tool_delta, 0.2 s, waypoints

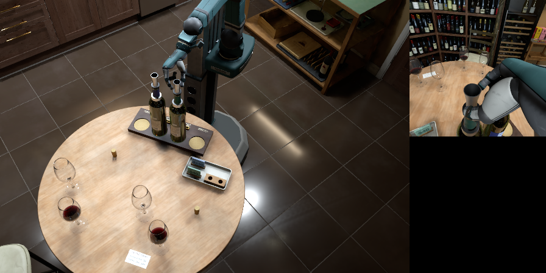R -67 1080 1021, 20 80 -56, -93 -3 -36, 15, tips 15 25 125, 16 69 125, 6 43 73. Base. Camera 1451, 4 81 58, 100 -4 0

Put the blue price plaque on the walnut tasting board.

R500500498500500500501t500498500i500502500m500500501
